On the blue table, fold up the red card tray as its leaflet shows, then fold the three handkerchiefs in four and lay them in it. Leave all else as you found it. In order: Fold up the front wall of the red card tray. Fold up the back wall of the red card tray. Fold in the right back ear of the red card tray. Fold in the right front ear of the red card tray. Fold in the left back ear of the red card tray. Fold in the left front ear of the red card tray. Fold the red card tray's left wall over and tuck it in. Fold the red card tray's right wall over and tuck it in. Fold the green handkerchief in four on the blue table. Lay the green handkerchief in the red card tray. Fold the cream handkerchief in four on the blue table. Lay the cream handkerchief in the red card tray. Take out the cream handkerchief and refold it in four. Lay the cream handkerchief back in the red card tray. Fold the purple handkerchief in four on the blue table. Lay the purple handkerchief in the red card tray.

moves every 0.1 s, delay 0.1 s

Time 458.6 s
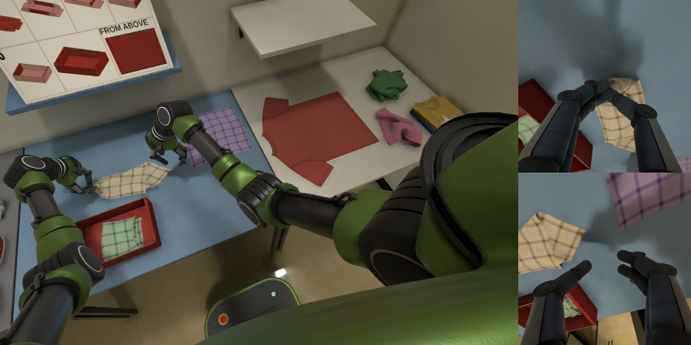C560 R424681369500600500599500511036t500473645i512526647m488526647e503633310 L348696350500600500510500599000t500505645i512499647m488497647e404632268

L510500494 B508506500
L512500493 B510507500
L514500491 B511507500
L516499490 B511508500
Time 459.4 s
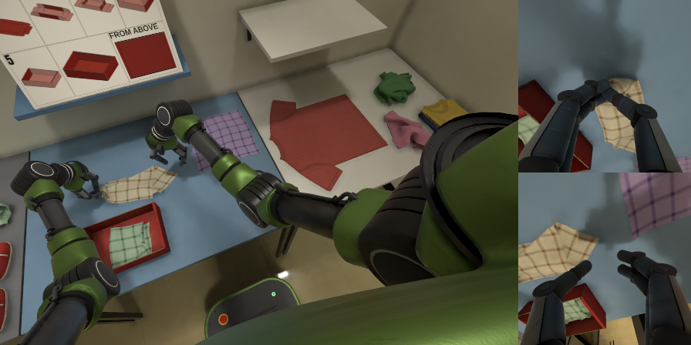C560 R424681369500600500599500511036t500473645i512526647m488526647e503633310 L357696345500600500510500599000t500505645i512499647m488497647e412640261

L513500493 B508506499
L510499494 B506504500
L507498495 B504503500
hold
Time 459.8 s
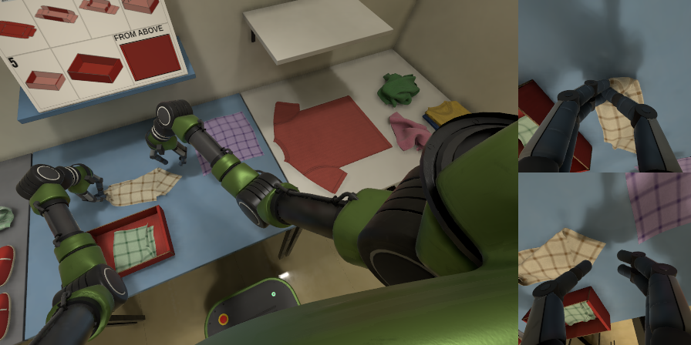C560 R424681369500600500599500511036t500473645i512526647m488526647e504633309 L361696342500600500510500599000t500505645i512499647m488497647e415642258

hold
L502499499
hold
hold
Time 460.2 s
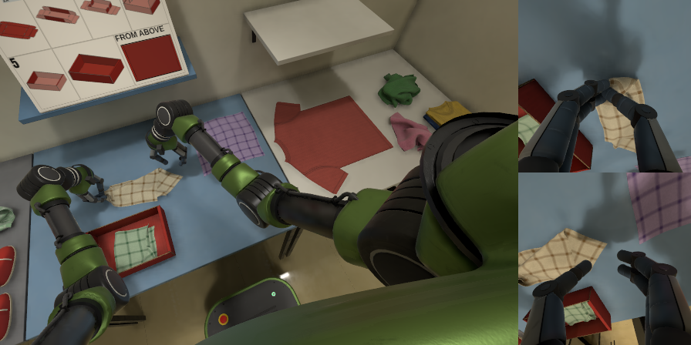C560 R424681369500600500599500511036t500473645i512526647m488526647e503633310 L361696342500600500510500599000t500505645i512499647m488497647e415642258

hold
R498500497500501500500t500501500i500499500m500499500
R495502494500503500500t500504499i500496499m500497499 L502499499500499500500
R489504489500506500500t500501500i500499500m500499500
R484507485500508500500t500503499i500497499m500497499 L503500499500498500500
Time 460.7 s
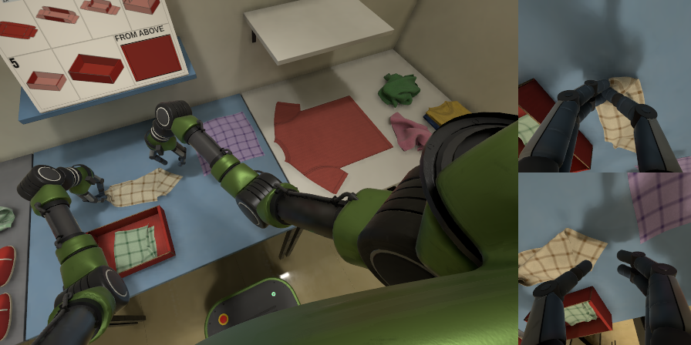C560 R423682368500600500600500509033t500475645i512524646m488525646e502633309 L361696342500600500510500600000t500505645i512499647m488497647e416643258

R479509481500510500500t500499500i500501500m500500501 L503501500500498500500
R476510479500511500500 L503502500500497500500
R475510478501512500500t500499501 L503502500500497500500
R474511477501513500500 L503501499500497500500
